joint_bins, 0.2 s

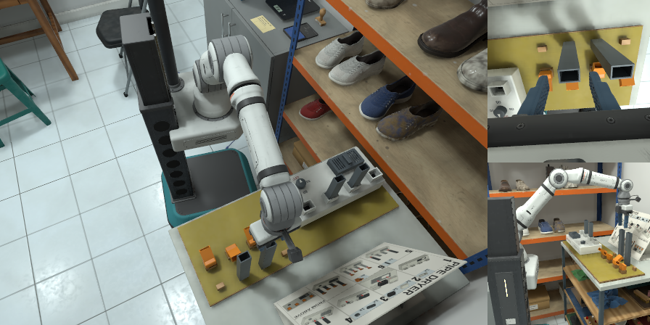R joints 88 38 66 0 76 -10, 84 -644 241, 1 0 -100, -98 -21 -1, 52. Torso joints 450. Base. Camera -71 -888 1044, 15 51 -84, 97 -26 2

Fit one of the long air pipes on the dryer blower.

128 128 128 128 128 128 120 128 128 128 128
